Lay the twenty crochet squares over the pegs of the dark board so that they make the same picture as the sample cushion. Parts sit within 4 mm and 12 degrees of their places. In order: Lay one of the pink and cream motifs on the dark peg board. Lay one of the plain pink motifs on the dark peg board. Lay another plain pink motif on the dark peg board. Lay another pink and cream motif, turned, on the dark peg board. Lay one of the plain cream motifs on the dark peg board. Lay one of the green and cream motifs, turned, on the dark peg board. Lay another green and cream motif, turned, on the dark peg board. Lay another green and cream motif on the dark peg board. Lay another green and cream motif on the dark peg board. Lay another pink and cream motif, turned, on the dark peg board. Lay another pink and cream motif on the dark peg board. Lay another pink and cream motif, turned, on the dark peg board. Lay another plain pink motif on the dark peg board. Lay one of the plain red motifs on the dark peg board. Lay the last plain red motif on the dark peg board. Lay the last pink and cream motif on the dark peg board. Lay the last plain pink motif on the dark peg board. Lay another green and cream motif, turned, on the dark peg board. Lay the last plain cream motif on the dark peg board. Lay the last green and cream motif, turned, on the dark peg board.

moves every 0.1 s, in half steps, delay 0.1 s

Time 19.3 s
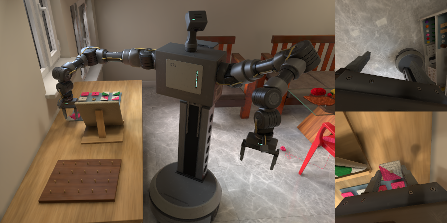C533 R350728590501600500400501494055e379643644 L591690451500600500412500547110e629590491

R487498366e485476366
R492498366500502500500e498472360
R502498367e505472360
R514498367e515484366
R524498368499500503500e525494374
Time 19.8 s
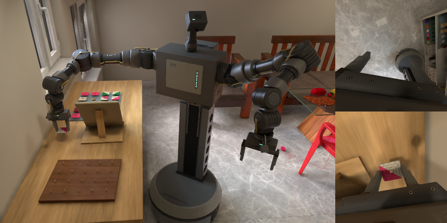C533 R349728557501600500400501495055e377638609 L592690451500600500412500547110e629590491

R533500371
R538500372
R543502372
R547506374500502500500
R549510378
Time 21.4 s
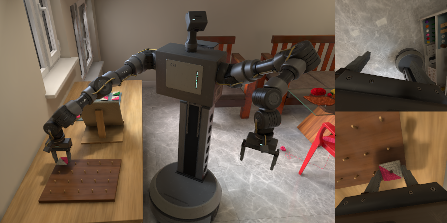C533 R369733499500600500400500496055e414651546 L592690451500600500412500547110e629590491

R490506506
R497510502
R500514500
R502518499
R500524500
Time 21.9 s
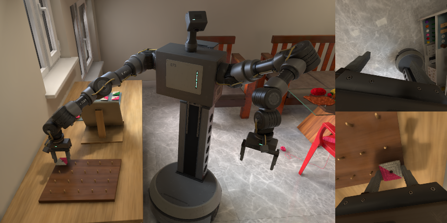C533 R368734500500600500400500496055e414653546 L592690451500600500412500547110e629590491

R500524500
R500520500498500501500e494504506
R500510500498500501510e490492506
R500502500500500500509e492490505
Re498496501
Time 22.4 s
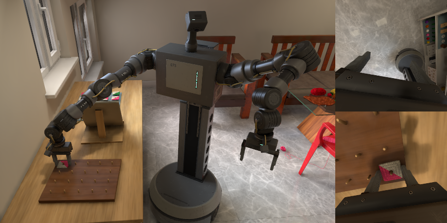C533 R368739500500600500400500496055e413655547 L592690451500600500412500547110e629590491

hold
R500498500500500500503
R498488501
R498474504
R492464514
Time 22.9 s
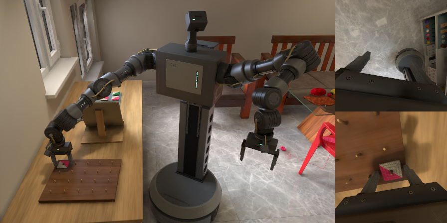C533 R368739500500600500400500496068e413654547 L592690451500600500412500547110e629590491

R487460529
R477462554500498500500
R468466577
R459476601
R455484617500498500500
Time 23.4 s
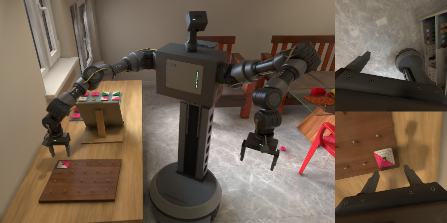C533 R363730510500600500400500496068e400641558 L592691451500600500412500547110e629590491

R454490627
R458496630499498498500
R462500632501498497500
R468500633
R472500637
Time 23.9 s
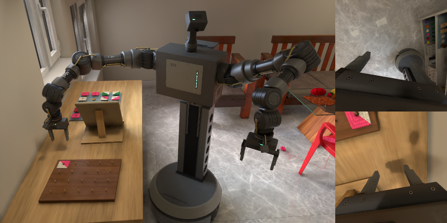C533 R352728540500600499400500494068e382634589 L592690451500600500412500547110e629590491

R479500636500498500500
R489500637
R499500638
R511500639
R521500635
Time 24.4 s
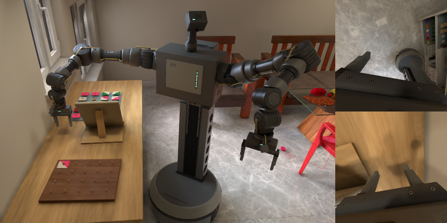C533 R347728575500600500400500493068e376634623 L592690451500600500412500547110e629590491

R528500636
R530500635502498499500
R527502634
R520502634500498500500
R512502636500498500500e557520606 Le500500500
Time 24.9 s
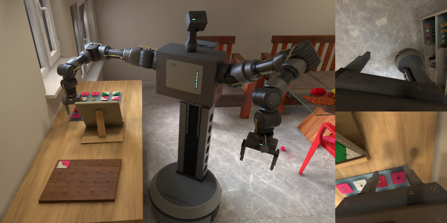C533 R353728609500600500400500492068e384640657 L592690451500600500412500547110e629590491

R505500641e558496596
R498498640e551472579
R493498636e549458564
R488498635501498502500e542454549
R483498635e536462539
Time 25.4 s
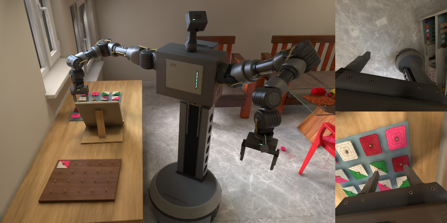C533 R353728644500600499400500491068e397639680 L592690451500600500412500547110e629590491

R477500637500498500500e526478526
R473502635500498500500e515488517
R469508632e500498500 Le504504500
R467514629
R469522616502498499500
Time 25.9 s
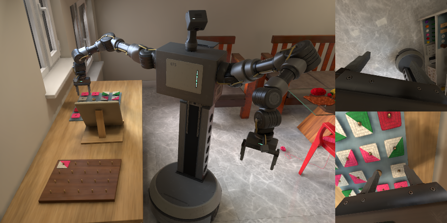C533 R347728677500600499401500489068e402633686 L592690451500600500412500547110e629590491

R470524599
R476528571
R483526548501498502500
R491516524
hold
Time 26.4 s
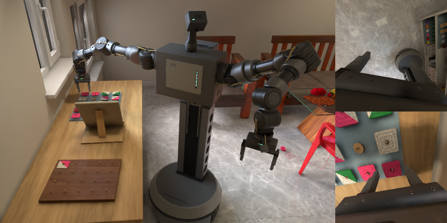C533 R340734700501600499401501487068e395639677 L591690451500600500412500547110e630591491

hold
hold
hold
R499512498
R500522500
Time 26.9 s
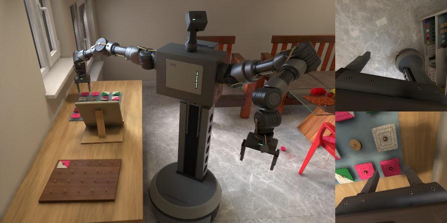C533 R340735701500600500401500487068e395639677 L592690451500600500412500547110e630591491

R501526497
R500520500
R500514500
R500508500500500500472
hold
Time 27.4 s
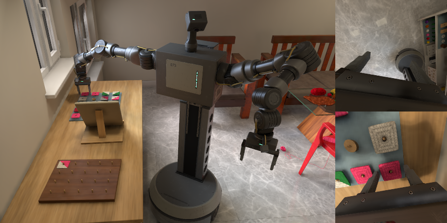C533 R340740701500600500401500487068e394642676 L592690451500600500412500547110e630591491

hold
hold
R501498502
R501486502
R502472499
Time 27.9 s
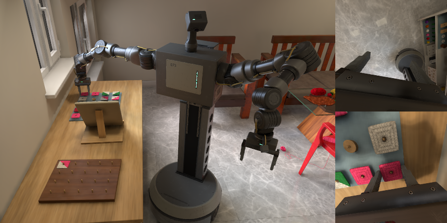C533 R340740701500600500401500487055e394642676 L592690451500600500412500547110e630591491

R506462487
R510458470
R514460444500502500500
R520466422
R524474398e528488530
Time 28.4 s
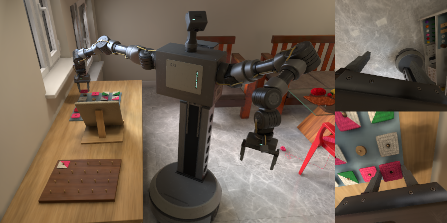C533 R342732695500600500401500488055e398636681 L592690451500600500412500547110e630591491

R526482383e518496517
R523492370500502500500e504502507
R522498366e490510487
R518500362e477506474
R515502366499502498500e467502462
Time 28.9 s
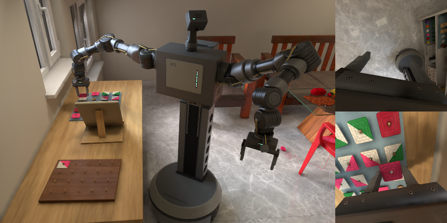C533 R348727666499600501401499489055e401634684 L592690451500600500412500547110e630590490

R511500363
R508500365
R505500365
R503500364499502498500
R500500363
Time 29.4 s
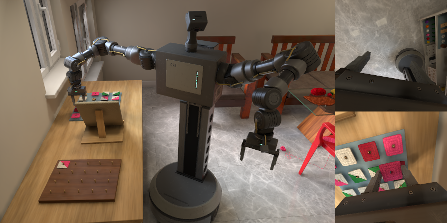C533 R351727632500600500400500490055e391637672 L592690451500600500412500547110e630591491

R498500365500502500500
R496500366
R494500365e461518392
R491500364498502501500e466512385
R488500364e469502375
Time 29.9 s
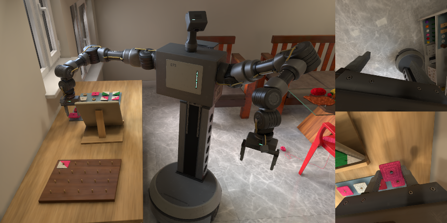C533 R351728598500600500400500491055e380643647 L592690451500600500412500547110e630591491

R489502365500502500500e479490367
R486500365e491474362
R486498365e502468355
R489498368e511474354
R496498366e521488352
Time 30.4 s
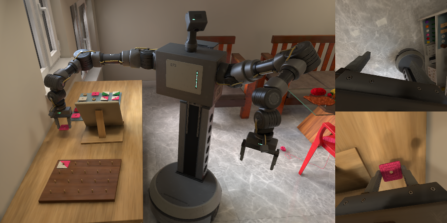C533 R348728564501600500400501493055e377639613 L592690451500600500412500547110e630591491

R506498366498502501500
R524500368
R538500372500502500500
R554500379501502502500
R569502388
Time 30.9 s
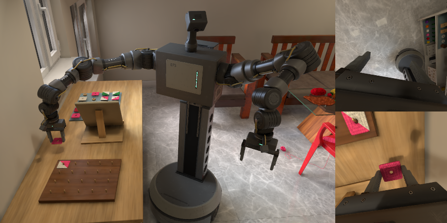C533 R352728530500600500400500494055e387640577 L591690451500600500412500547110e630591491

R586504399500502500500
R595510410
R593514430
R586518444500502500500
R564518463
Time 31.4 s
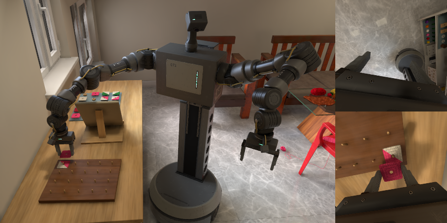C533 R373729506500600501400500495055e400643558 L592690451500600500412500547110e630591491

R545518477
R522510491
hold
hold
hold
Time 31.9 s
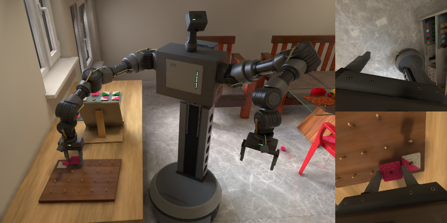C533 R383733501500600501400500496055e403645555 L592690451500600500412500547110e630591491

hold
R501506497
R500512496
R501518497
R500518500
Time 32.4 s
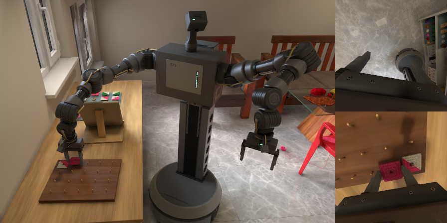C533 R383734500500600501400500496055e404646554 L592690451500600500412500547110e630591491

R500518500e501504502
R500516500498500501500e498502504
R500512500
R500506500500500500510
R499506503500500500509
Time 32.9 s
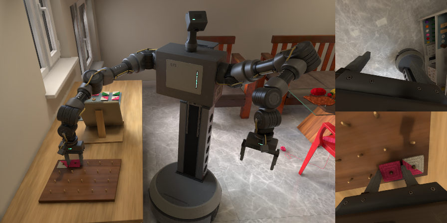C533 R383738500500600500400500496055e404648554 L592690451500600500412500547110e630590491

R500500500
hold
hold
hold
R500500500
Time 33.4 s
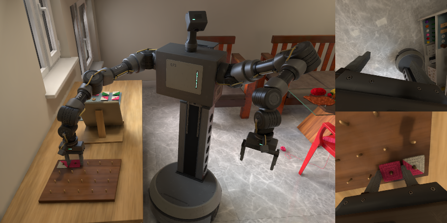C533 R383738500500600500400500496057e404648554 L592690451500600500412500547110e630591491

hold
R500498500500500500504
R500486500
R498474501
R489464509
R475464520
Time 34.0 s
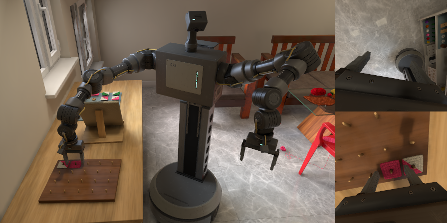C533 R383736500500600500400500496068e403646555 L592690451500600500412500547110e630591491

R453466534
R437474551
R418480570
R409486585500498500500
R407494600
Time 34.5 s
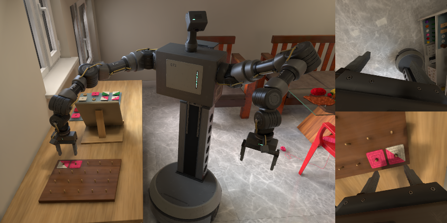C533 R371728510500600500400500496068e396641563 L592690451500600500412500547110e630591491

R414498608
R427500614
R438500619e453484602
R453500626500498500500
R467498632
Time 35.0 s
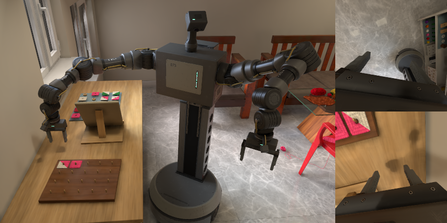C533 R350728537499600500400499495068e383639585 L592690451500600500412500547110e630591491

R485500634
R499498635
R512500636
R521498635
R526500632
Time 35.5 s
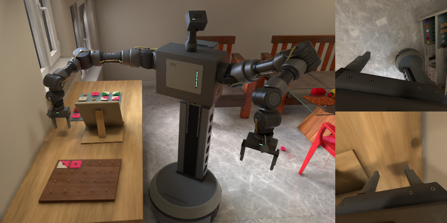C533 R346728570499600500400499494068e376638619 L592690451500600500412500547110e630590491

R526500632
R523500634501498497500
R521500633
R520500634
R518500635e554518610
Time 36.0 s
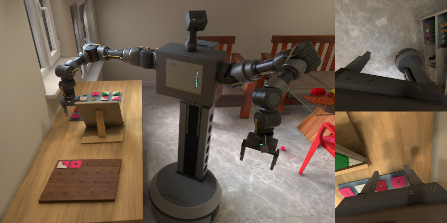C533 R352728604500600500400500493068e382640653 L592690451500600500412500547110e630590491

R518502635e559514607
R517502633e559500595
R515500634e557474584
R514498635e556450571 Le497498499
R512498636501498502500e555438562
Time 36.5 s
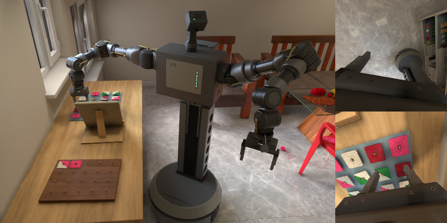C533 R356728637500600499400500493068e396640678 L592690451500600500412500547110e630590491

R511498635
R511500635
R511502635
R510506633
R510514630
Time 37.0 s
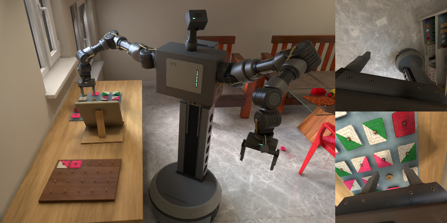C533 R358728672500600500400500492068e409630692 L592690451500600500412500547110e629590490

R507520618500498500500e522506517
R507524602
R504526575
R504524552
R501516525
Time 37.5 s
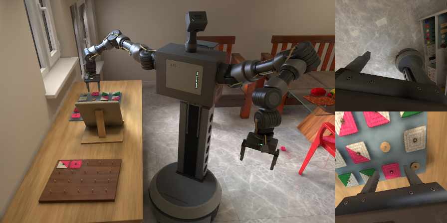C533 R360733699500600499400500491068e413631695 L592690451500600500412500547110e630590491

hold
hold
hold
hold
R500512500
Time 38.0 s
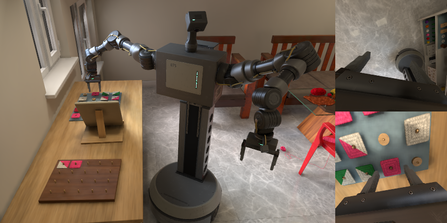C533 R360735702500600500400500492068e413632695 L592690451500600500412500547110e630590491

R500522500
R499526498
R500520500
R500514500
R501508502502500499472
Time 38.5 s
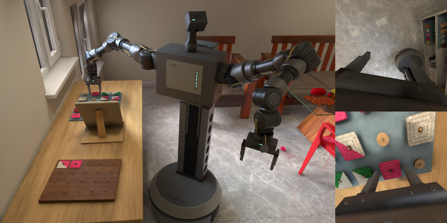C533 R360739702500600500400500492068e412634694 L592690451500600500412500547110e630590491

hold
hold
hold
R502498499
R502486499
